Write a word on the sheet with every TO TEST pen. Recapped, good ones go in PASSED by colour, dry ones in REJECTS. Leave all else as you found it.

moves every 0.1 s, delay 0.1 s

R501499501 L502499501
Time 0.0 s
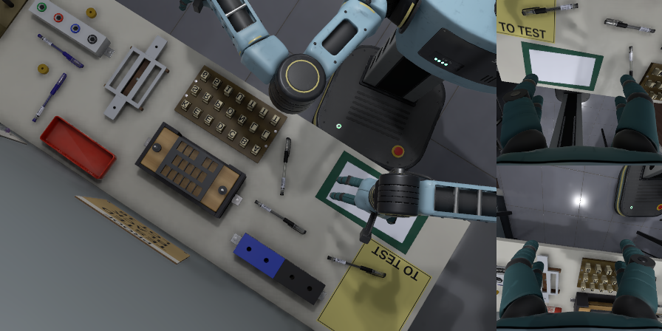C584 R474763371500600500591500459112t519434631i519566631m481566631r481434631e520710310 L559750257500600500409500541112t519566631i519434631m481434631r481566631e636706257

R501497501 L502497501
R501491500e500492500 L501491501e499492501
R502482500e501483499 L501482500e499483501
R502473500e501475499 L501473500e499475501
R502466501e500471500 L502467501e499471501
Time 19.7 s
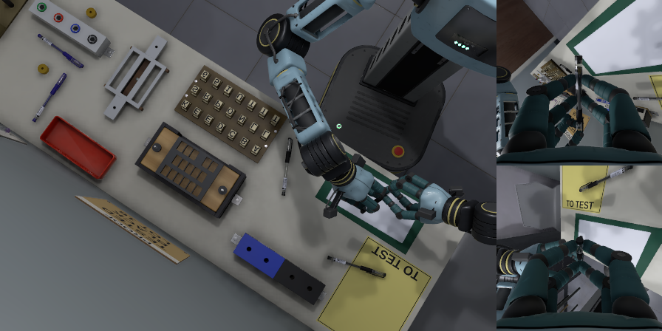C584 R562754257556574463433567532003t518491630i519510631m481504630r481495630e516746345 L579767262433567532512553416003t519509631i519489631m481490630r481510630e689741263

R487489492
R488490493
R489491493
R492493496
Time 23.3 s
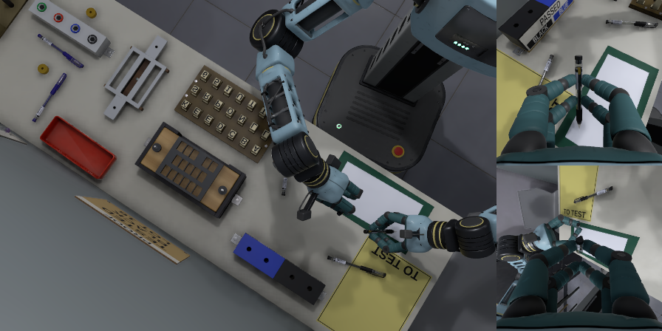C584 R549750256556574463433567532003t518491630i519510631m481505630r481495630e513742345 L574779239432573504505500600003t519509630i519490631m481490630r481510630e679752272

L501502501
L501502501
L500502501
L500503501
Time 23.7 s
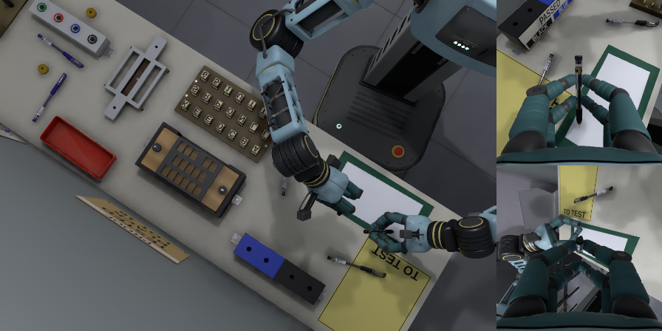C584 R549750256556574463433567532003t518491630i519510631m481505630r481495630e513742345 L574780239432573504505500600003t519509630i519490631m481490630r481510630e679752272

hold
L501503501
hold
L501503501
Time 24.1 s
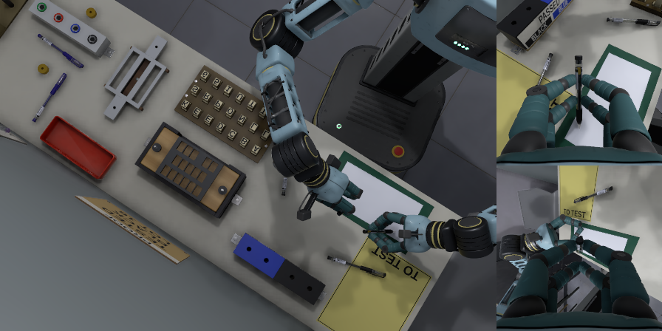C584 R549750256556574463433567532003t518491630i519510631m481505630r481495630e513742345 L573781239432573504505500600003t519509630i519490631m481490630r481510630e679752272

L501503500
L501499500
hold
hold
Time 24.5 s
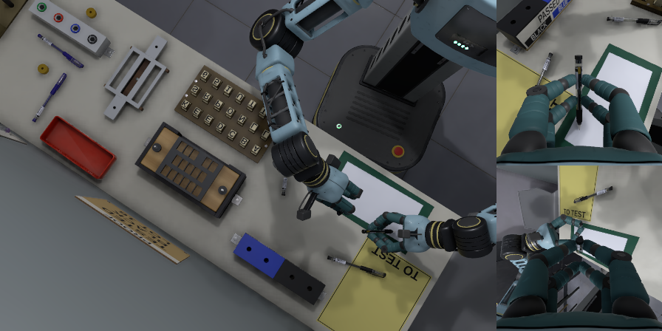C584 R549750256556574463433567532003t518491630i519510631m481505630r481495630e513742345 L573781239432573504505500600003t519509631i519490631m481490630r481510630e678752272

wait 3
L501500501
hold
L503500504
Rt500521489i499464474m500470477 L504500506
